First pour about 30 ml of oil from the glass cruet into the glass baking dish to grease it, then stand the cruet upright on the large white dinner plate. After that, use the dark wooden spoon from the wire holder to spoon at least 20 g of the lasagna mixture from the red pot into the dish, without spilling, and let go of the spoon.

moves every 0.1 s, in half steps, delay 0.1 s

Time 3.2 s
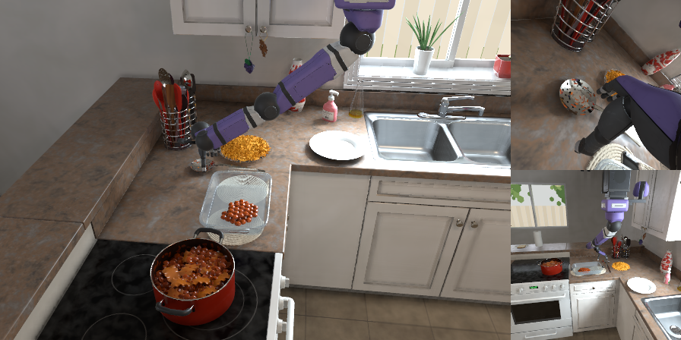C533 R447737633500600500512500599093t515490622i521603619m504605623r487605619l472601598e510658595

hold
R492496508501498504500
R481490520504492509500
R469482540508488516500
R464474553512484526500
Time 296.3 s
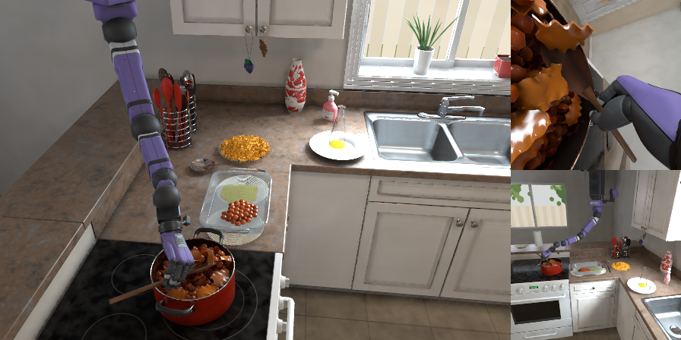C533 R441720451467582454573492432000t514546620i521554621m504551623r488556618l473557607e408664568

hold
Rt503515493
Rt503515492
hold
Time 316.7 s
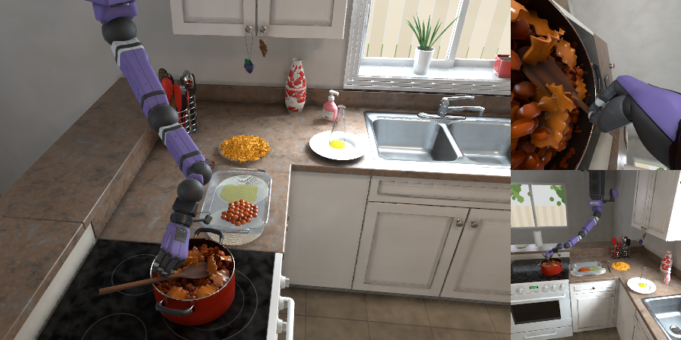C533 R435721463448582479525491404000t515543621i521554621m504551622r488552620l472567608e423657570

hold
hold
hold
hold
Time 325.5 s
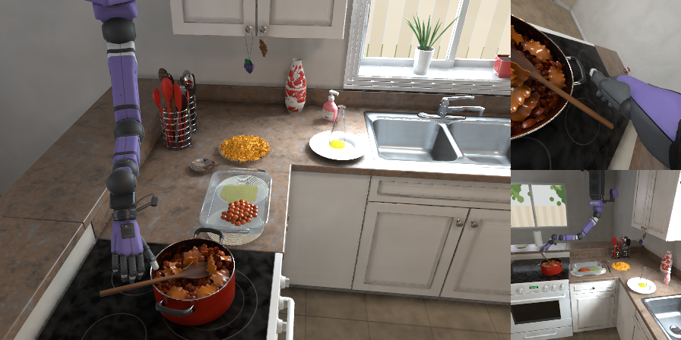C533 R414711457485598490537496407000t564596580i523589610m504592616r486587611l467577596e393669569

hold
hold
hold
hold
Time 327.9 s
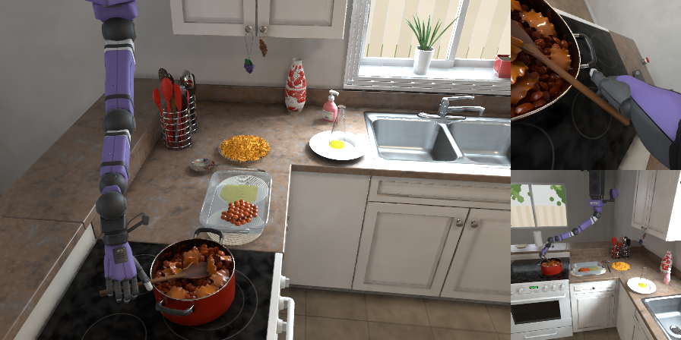C533 R409725454483598505540512409000t564596580i523589610m504592616r486587611l467577596e391653555

R495516503
R497508503
hold
hold
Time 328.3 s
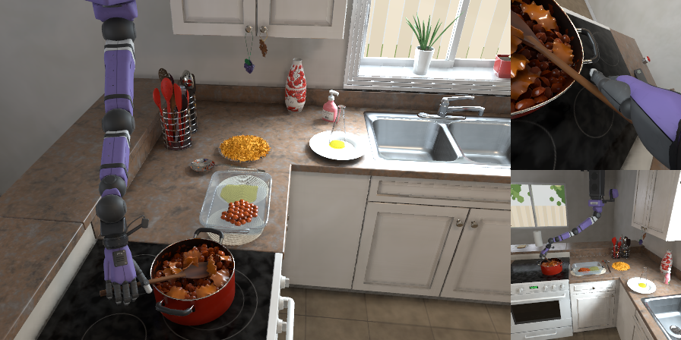C533 R408728454483598505540512409000t564596580i523589610m504592616r486587611l467577596e391653555

hold
hold
hold
hold
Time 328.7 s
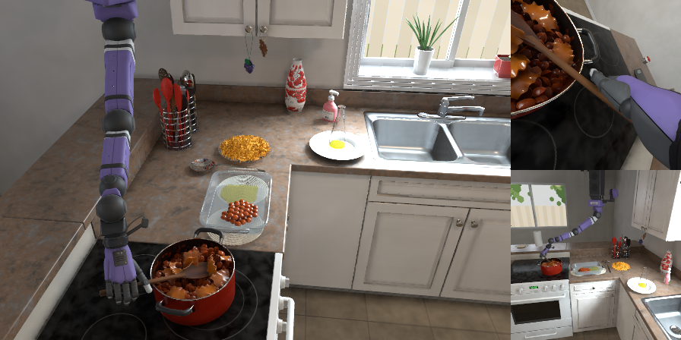C533 R408728454483598505540512409000t564596580i523589610m504592616r486587611l467577596e391654555

hold
hold
hold
hold
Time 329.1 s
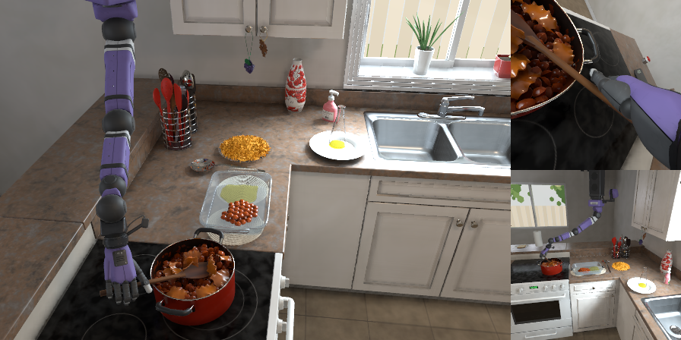C533 R408728454483598505540512409000t564596580i523589610m504592616r486587611l467577596e391654555

hold
hold
hold
hold
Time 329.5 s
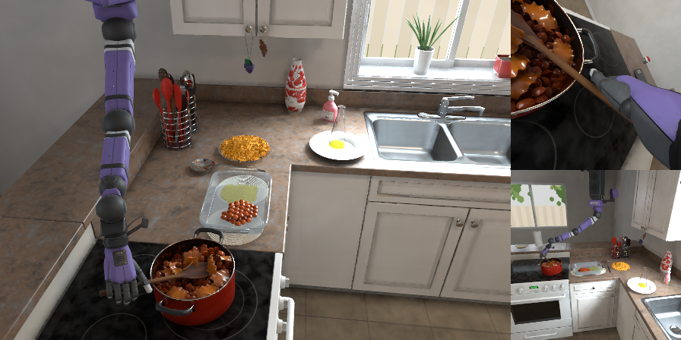C533 R408728454483598505540512409000t564596580i523589610m504592616r486587611l467577596e391654555

hold
hold
hold
hold
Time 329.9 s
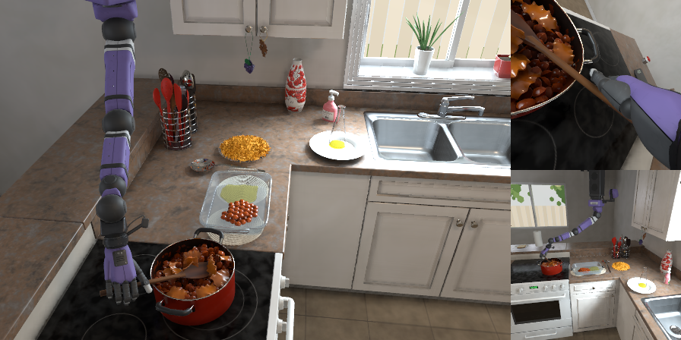C533 R408728454483598505540512409000t564596580i523589610m504592616r486587611l467577596e391654555

hold
hold
hold
hold
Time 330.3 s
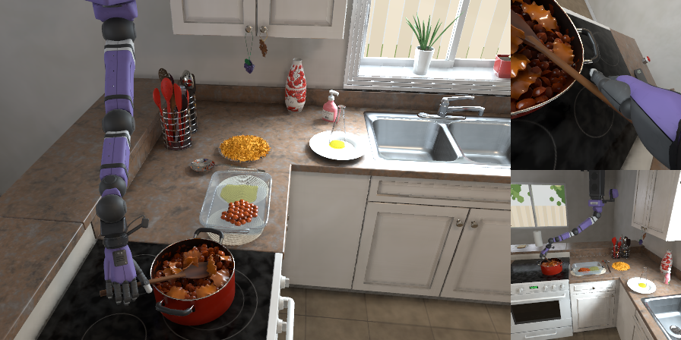C533 R408728454483598505540512409000t564596580i523589610m504592616r486587611l467577596e391654555

hold
hold
hold
hold
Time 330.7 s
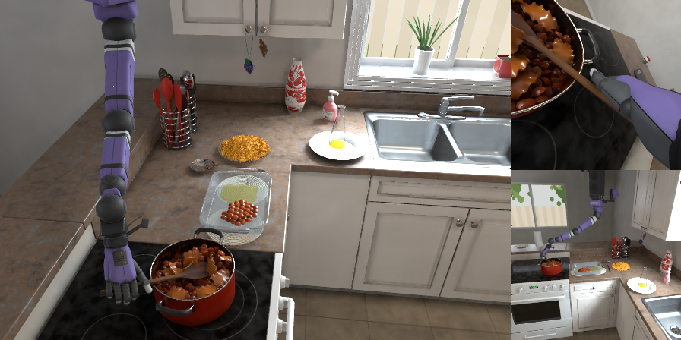C533 R408728454483598505540512409000t564596580i523589610m504592616r486587611l467577596e391654555

hold
hold
hold
hold
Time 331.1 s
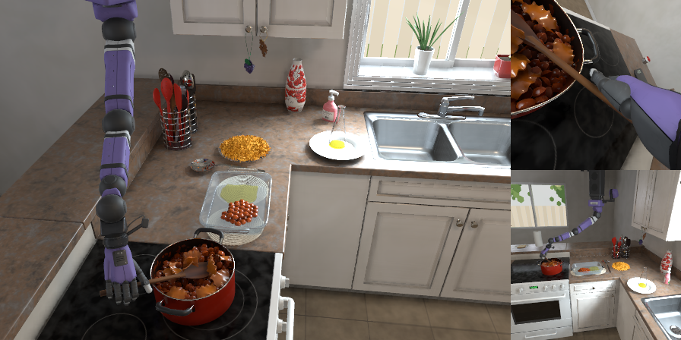C533 R408728454483598505540512409000t564596580i523589610m504592616r486587611l467577596e391654555

hold
hold
hold
hold
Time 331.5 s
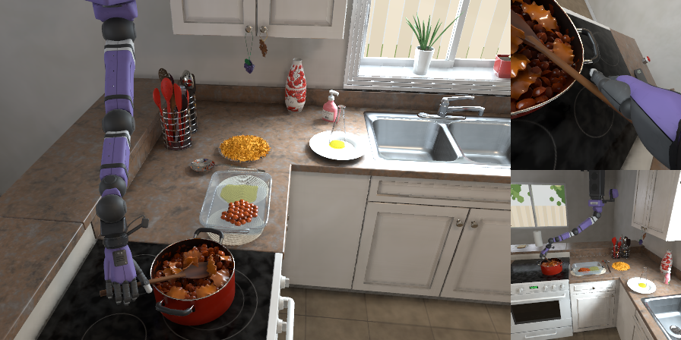C533 R408728454483598505540512409000t564596580i523589610m504592616r486587611l467577596e391654555

Ri499480495m501478495r502479495l503483496
Ri499467487m501464486r502466486l504472489
Ri499469485m500466483r502468484l504474487
Ri500498499m500497499r500498499l500498499
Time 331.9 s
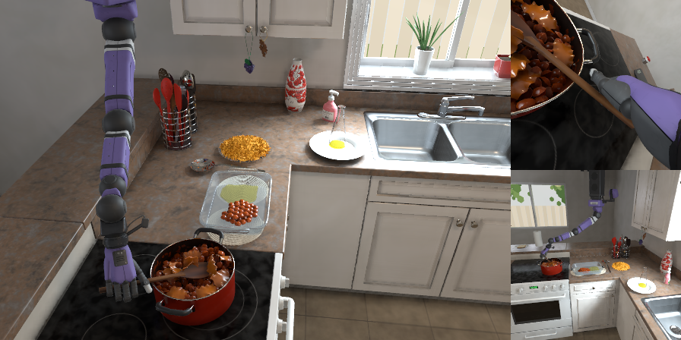C533 R408728454483598505540512409000t564596580i522577608m505579613r487575609l469567594e391654555

Rt499500500i500498498m500498498r500498499l500499499
Rt497501499i500497498m501497497r500498498l499499499
Rt497502499i500496497m500495496r500496497l500498498
Rt495502499i500496496m500495496r500496496l500498498
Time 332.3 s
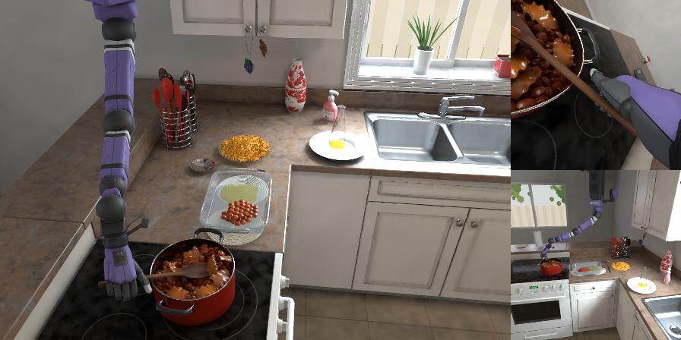C533 R408728454483598505540512409000t563596580i522560600m505560604r488557600l471553588e391653555

Rt495502499i500496496m500496496r500496496l500498498
Rt495502499r500497497
Rt497501499i500497497m500497496r500498497
Rt497501500i500498497r500498498l500499499
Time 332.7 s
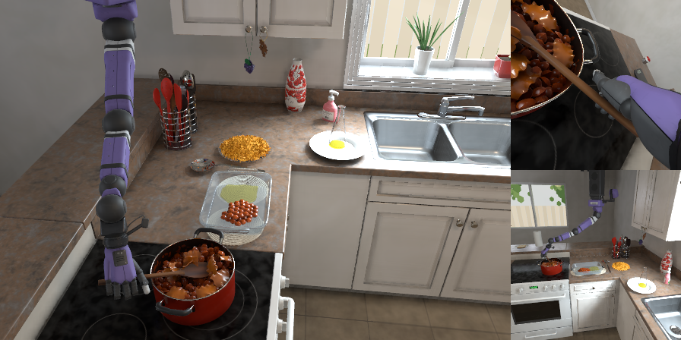C533 R408728454483598505540512409000t557599578i522553594m505553598r488551594l471549585e391653555

Rt498501500i500498498m500498497
Ri499498498m500498498r501499498
Rm500499498
Ri500499498m500499498r500499499
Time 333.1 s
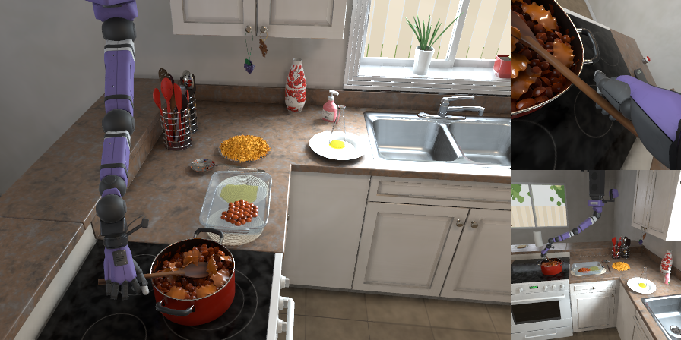C533 R408728454483598505540512409000t554600578i522550591m505550594r488549592l471548584e391653555

Ri500499499r500499499
Ri500499499
Ri500499499m500499499
hold
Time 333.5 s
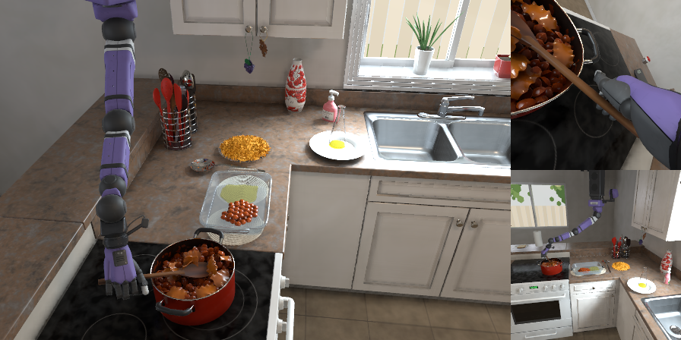C533 R408728454483598505540512409000t554600578i521549589m505549592r488548591l471548584e391653555

hold
Rt501499500
Rt502499500
Rt503499500
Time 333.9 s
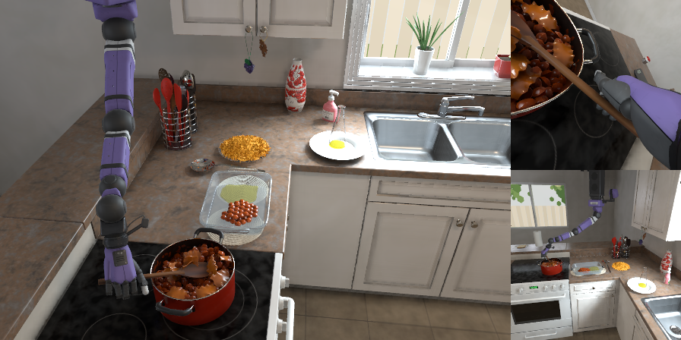C533 R408728454483598505540512409000t554600578i522549589m505549592r488548590l471548584e391653555

hold
Rt502499501
Rt502499501
hold
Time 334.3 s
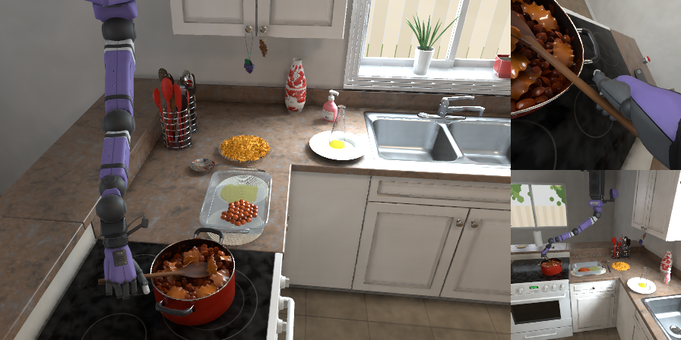C533 R408728454483598505540512409000t557599578i522549589m505549592r488548590l471548584e391653555

Rt502500500
Rt501500500
hold
hold
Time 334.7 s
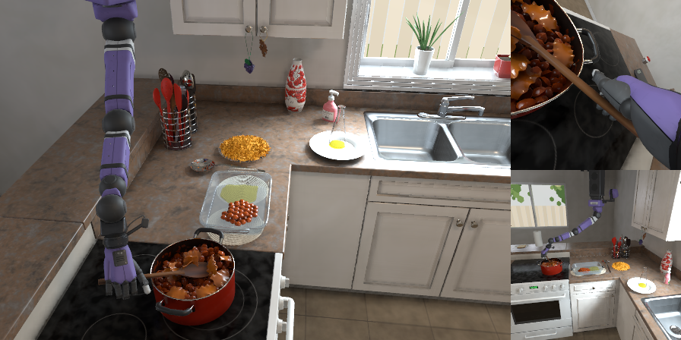C533 R408728454483598505540512409000t559598579i522549589m505549592r488548590l471548584e391653555

hold
Rt501499500
hold
hold
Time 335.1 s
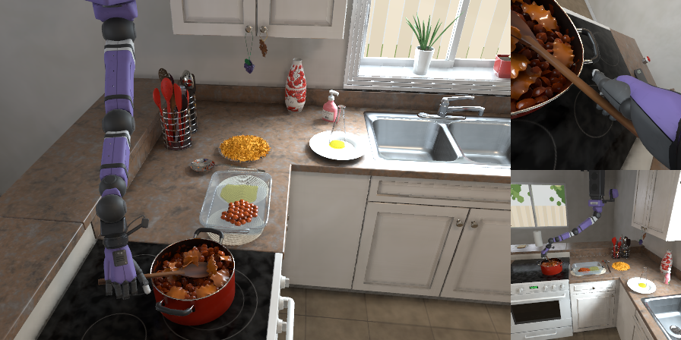C533 R408728454483598505540512409000t559598579i522549589m505549592r488548590l471548584e391653555

hold
hold
hold
hold
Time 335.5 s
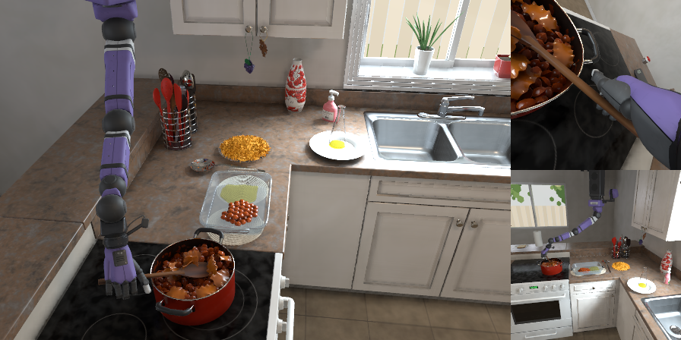C533 R408728454483598505540512409000t560597579i522549589m505549592r488548590l471548584e391653555

hold
hold
hold
hold
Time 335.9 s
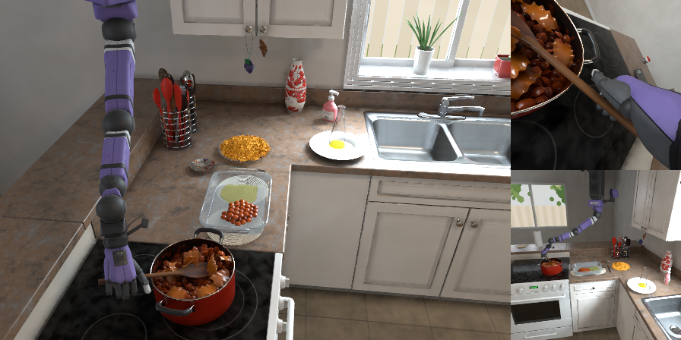C533 R408728454483598505540512409000t560597579i522549589m505549592r488548590l471548584e391653555

hold
hold
hold
hold
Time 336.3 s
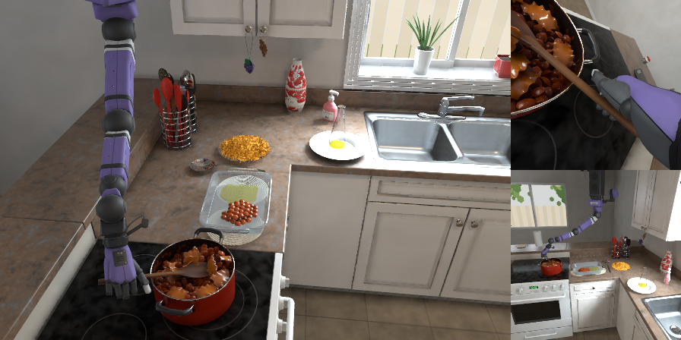C533 R408728454483598505540512409000t560597579i522549589m505549592r488548590l471548584e391653555

hold
hold
hold
hold
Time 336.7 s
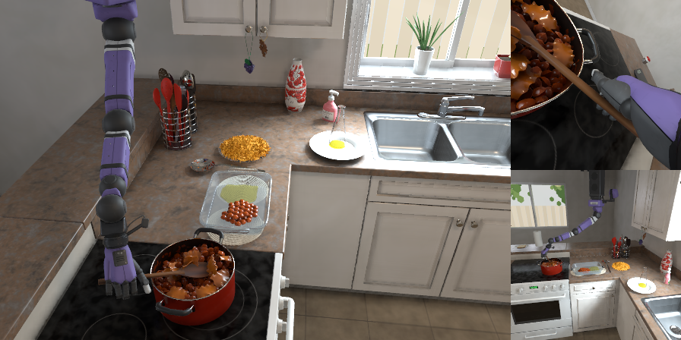C533 R408728454483598505540512409000t560597579i522549589m505549592r488548590l471548584e391653555

hold
R500504500501500496500
R502508500500500490500
R500510500501502486500
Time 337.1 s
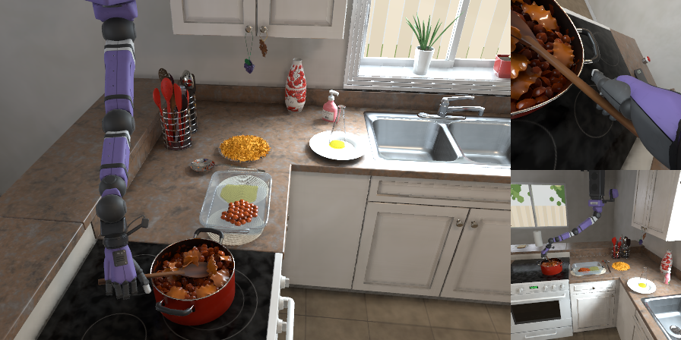C533 R408729454484599505540511409000t560597579i522549589m505549592r488548590l471548584e390653555

R502510500500502485500
R502508500500502485500
R500510506501502486500
R498504508501502488500
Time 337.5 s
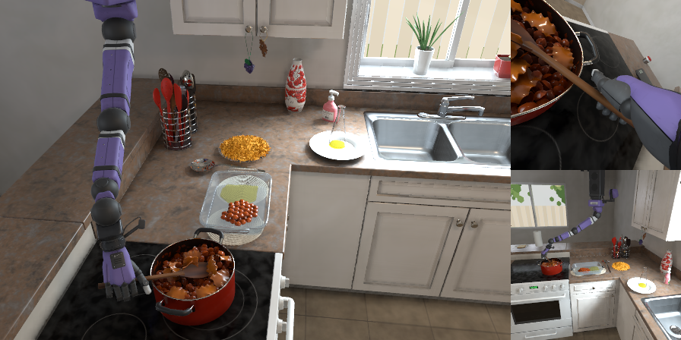C533 R409731454493600506540508409000t560597579i522549589m505549592r488548590l471548584e387651554

R499500514502504490500
R496500517502504492500
R494496515501504494500
R498496510
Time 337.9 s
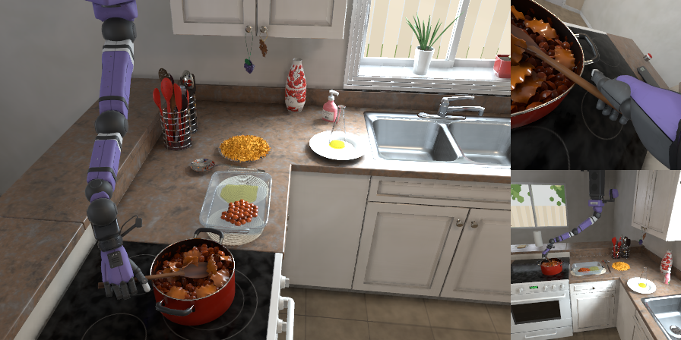C533 R408731457500600507538506408000t560597579i522549589m505549592r488548590l471548584e384656556

hold
hold
hold
hold
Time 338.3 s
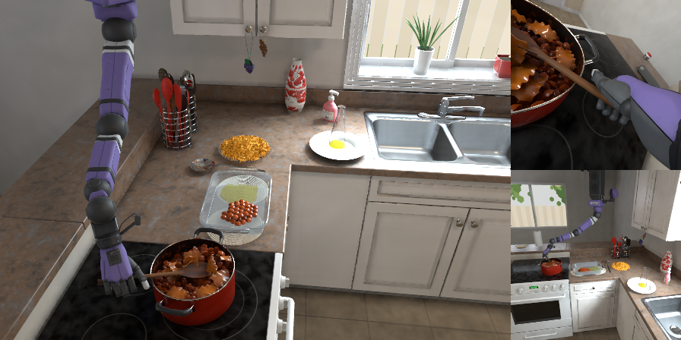C533 R408731458502600507537506407000t560597579i522549589m505549592r488548590l471548584e384658558

hold
hold
hold
hold
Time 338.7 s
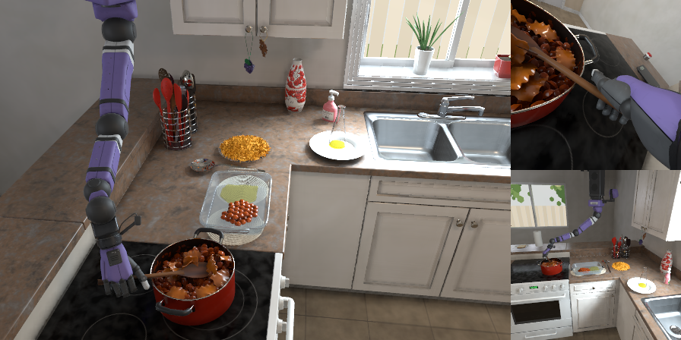C533 R408731458502600507537506407000t560597579i522549589m505549592r488548590l471548584e384658558

hold
hold
hold
hold
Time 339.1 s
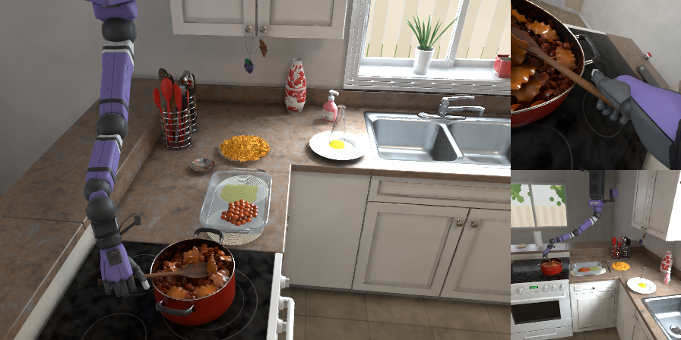C533 R408731458502600507537506407000t560597579i522549589m505549592r488548590l471548584e384658558

hold
hold
hold
hold
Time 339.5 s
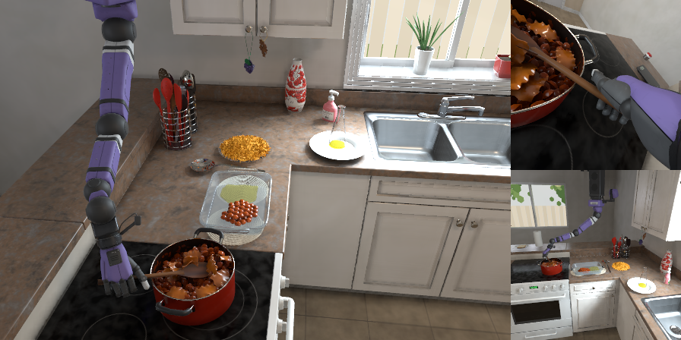C533 R408731458502600507537506407000t560597579i522549589m505549592r488548590l471548584e384658558

hold
hold
hold
hold
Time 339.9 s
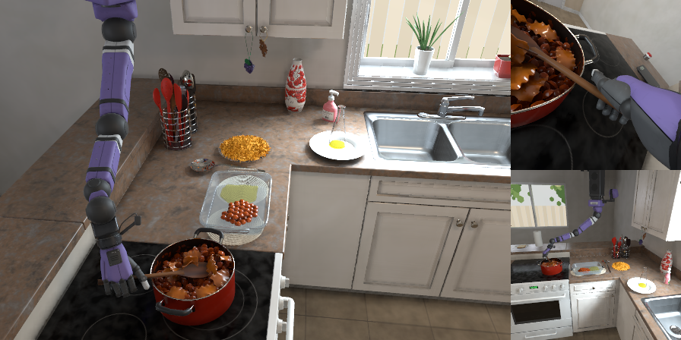C533 R408731458502600507537506407000t560597579i522549589m505549592r488548590l471548584e384658558

hold
hold
hold
hold
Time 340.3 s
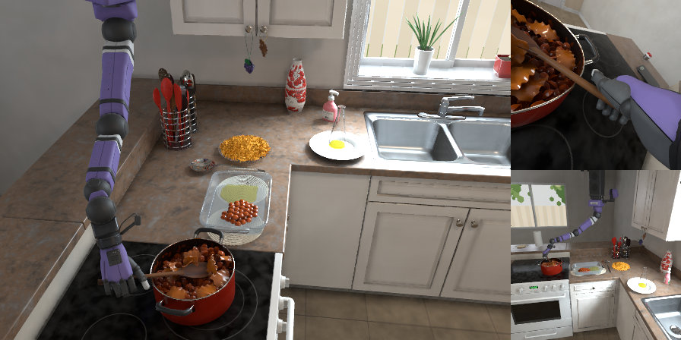C533 R408731458502600507537506407000t560597579i522549589m505549592r488548590l471548584e384658558

hold
hold
hold
hold
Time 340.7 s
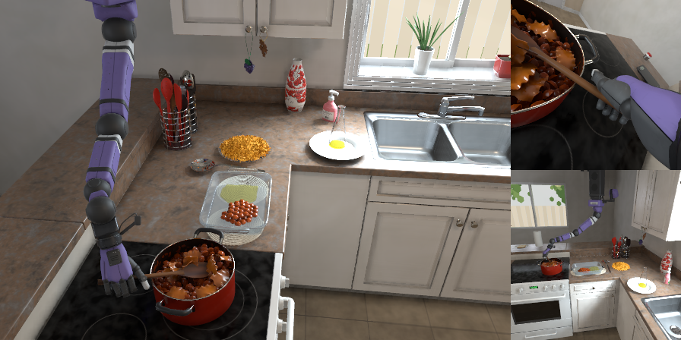C533 R408731458502600507537506407000t560597579i522549589m505549592r488548590l471548584e384658558

hold
hold
hold
hold
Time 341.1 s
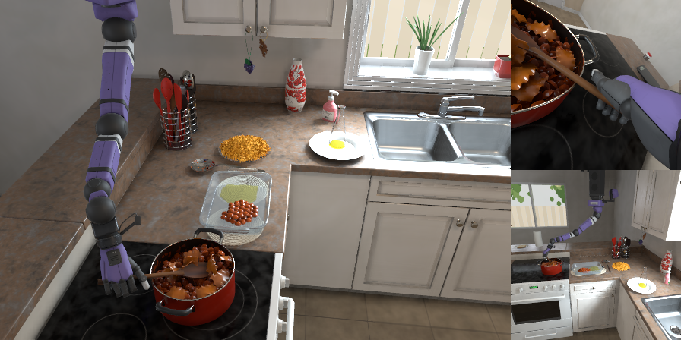C533 R408731458502600507537506407000t560597579i522549589m505549592r488548590l471548584e384658558

hold
hold
hold
hold
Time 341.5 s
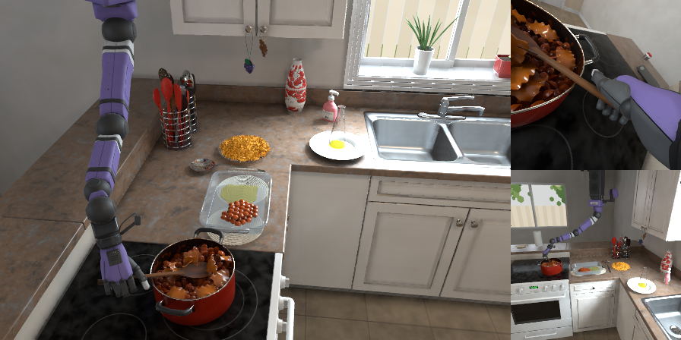C533 R408731458502600507537506407000t560597579i522549589m505549592r488548590l471548584e384658558

hold
hold
hold
hold
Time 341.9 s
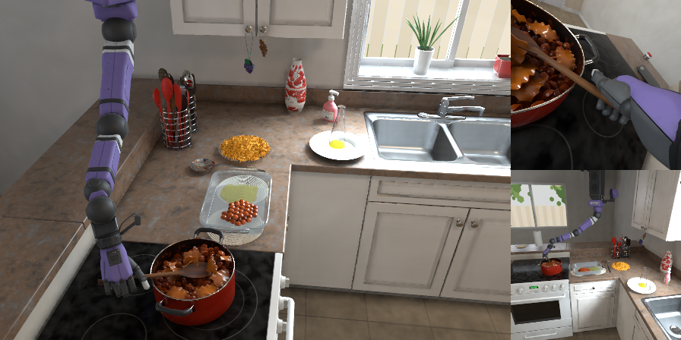C533 R408731458502600507537506407000t560597579i522549589m505549592r488548590l471548584e384658558

hold
hold
hold
hold
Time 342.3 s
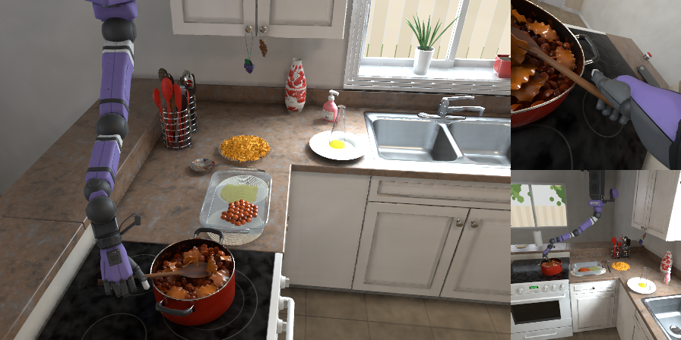C533 R408731458502600507537506407000t560597579i522549589m505549592r488548590l471548584e384658558

hold
Ri500499499m500499499r500499499l500499499
Rt499501500i500498498m500498497r500498498
Rt497501500i500498497m500498496r500498497l501498498
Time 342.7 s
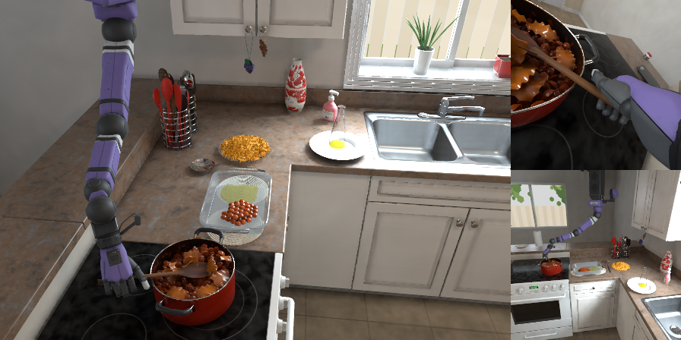C533 R408731458502600507537506407000t560597579i522548589m505548592r488548590l471548583e384658558

Rt496502499i500498496m500498496r500498497
Ri500498496m500498496r500498497l500498498
Rt497501499i500498495m500498495r500498496
Ri500498495m500498495r500498496l500499498
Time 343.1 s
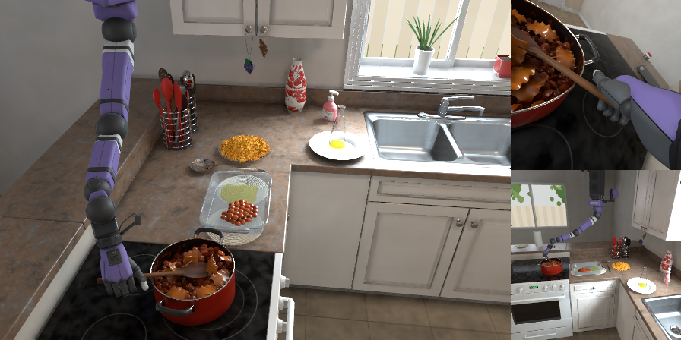C533 R408731458502600507537506407000t557599578i522546584m505546587r488545587l472546581e384658558

Ri500498495m500498495r500498496l500499498
Rt499500500i500498495m500498495r500498496l500499498
Rm500498495r500498496l500499498
Ri500499495m500499495r500498496l500499498
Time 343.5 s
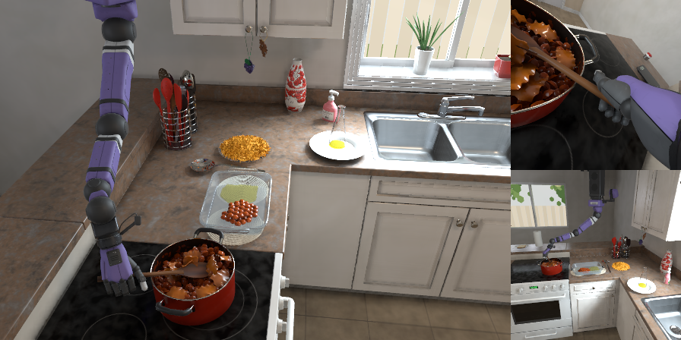C533 R408731458502600507537506407000t555600578i521543580m505543582r488542582l472544579e384658558

Ri500499495m500499495r500499496
Ri500499495m500499495r500499496l500499498
Ri500499495m500499495r500499496
Ri501499495m500499495r500499496l500499498
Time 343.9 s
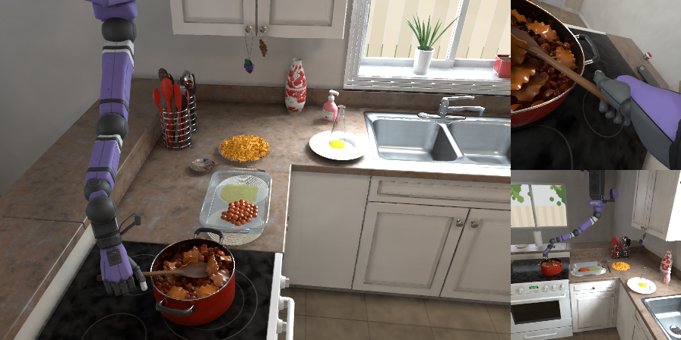C533 R408731458502600507537506407000t554600578i521541578m505541580r488540579l472544577e384658558

Rm500499495r500499496l500499498
Ri500499495m500499495r500499496
Rm500499495r500499496l500499498
Ri500499495m500499495r500499496
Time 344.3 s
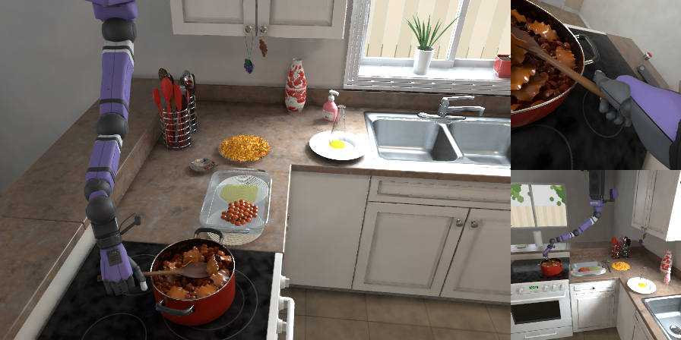C533 R408731458502600507537506407000t554600578i522539575m505538577r489538577l472542574e384658558

Ri500499495m500499495r500499496l500499498
Rm500499495r500499496
Ri500499495m500499495r500499496l500499498
Rm500500495r500499496
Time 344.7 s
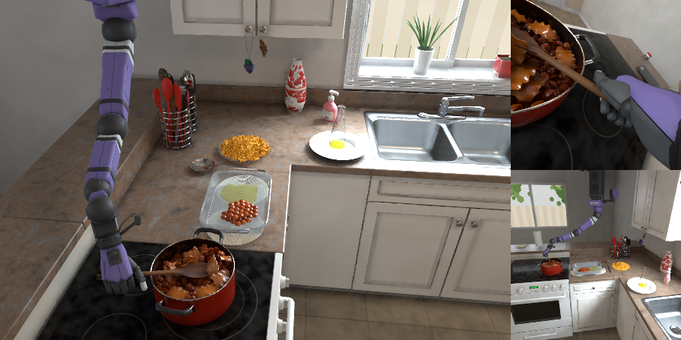C533 R408731458502600507537506407000t554600578i521537573m505536574r489536575l472541572e384658558

Ri500500495m500500495r500499496l500499498
Ri500500495m500500495r500499496
Rm500500495r500499496
Ri501500495m500500495r500500496l501499498
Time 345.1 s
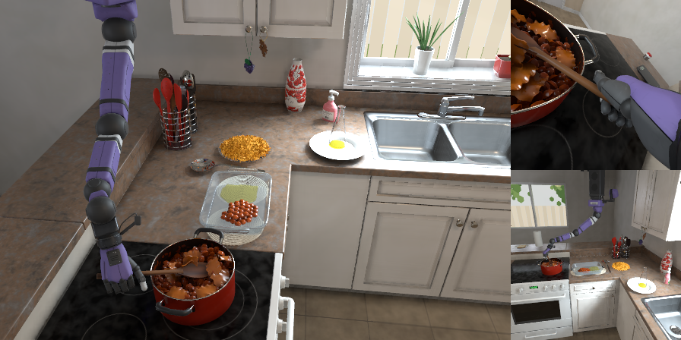C533 R408731458502600507537506407000t554600578i521535570m505534572r489534572l472540571e384658558

Rm500500495r500500496
Ri500500495m500500495r500500496
Ri500500495m500500495l500499498
Rm500500495r500500496
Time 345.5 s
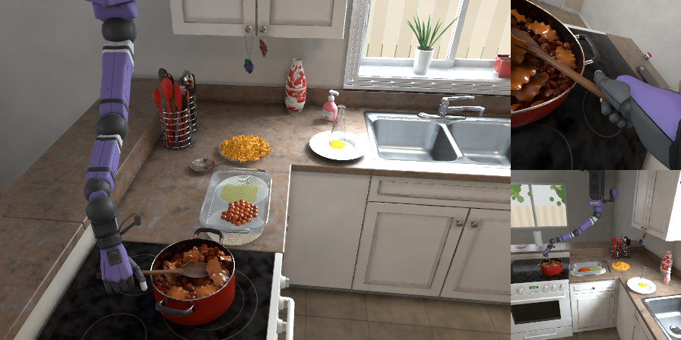C533 R408731458502600507537506407000t554600578i522534569m505532569r489533570l473539570e384658558

Rt503499501i500500495m500500495r500500496
Rt505498501m500500495r500500496l500499498
Rt507497502i500500495m500501495r500500496
Rt508497501m500501495r500500496
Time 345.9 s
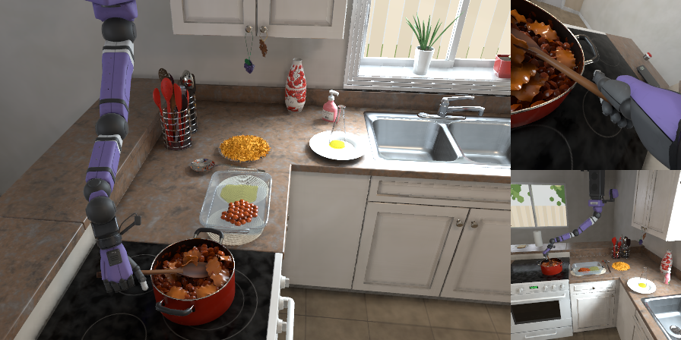C533 R408731458502600507537506407000t557599578i521532566m505530565r489532568l473538569e384658558

Ri497501508m500499508r502495499l503496499
Ri497503510
Ri497503510l503496499
Ri499501507m500500504r501498502l503496499
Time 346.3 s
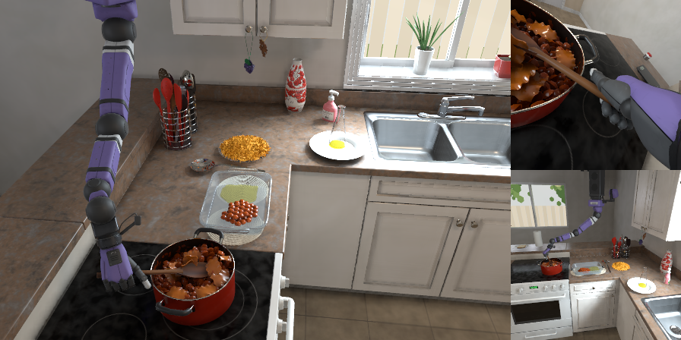C533 R408731458502600507537506407000t564596579i519533569m505529568r490529566l474535568e384658558

Ri500497502l503496499
Ri502495498l502496498
Ri501497496l501497497
Ri502499494
